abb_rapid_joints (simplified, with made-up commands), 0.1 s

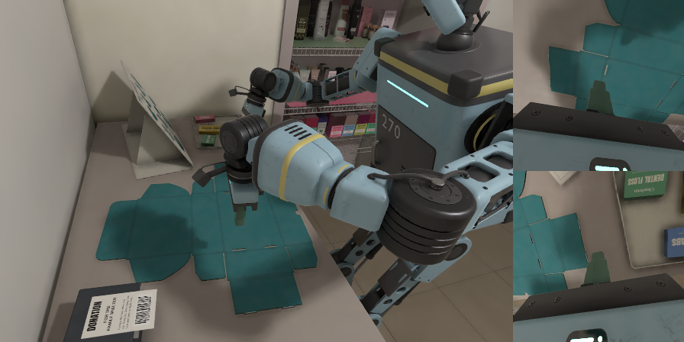R joints 40 52 -19 113 60 -90 30, 471 -340 944, 31 19 -93, 5 -98 -18, 0. L joints 103 28 -89 83 -92 89 -124, 542 147 993, 0 0 -100, 2 -100 0, 0. Torso joints 481. Base. Camera 619 628 1459, -18 -81 -56, -98 16 7
T_ROB_R: MoveAbsJ [39.9,52.2,-18.5,113.3,60.5,-90.1,30.5], v10, fine, tool0;
T_ROB_R: g_MoveTo 0.0;
T_ROB_L: MoveAbsJ [103.3,27.9,-89.2,82.7,-92.3,89.1,-123.9], v10, fine, tool0;
T_ROB_L: g_MoveTo 0.0;
Set_torso [480.5];
Set_base [0.0,0.0,0.0];

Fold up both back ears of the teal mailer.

T_ROB_R: MoveAbsJ [52.4,43.0,-28.4,103.1,55.6,-97.4,30.7], v500, fine, tool0;
T_ROB_L: MoveAbsJ [101.2,29.3,-89.8,78.2,-93.7,86.7,-129.0], v300, fine, tool0;
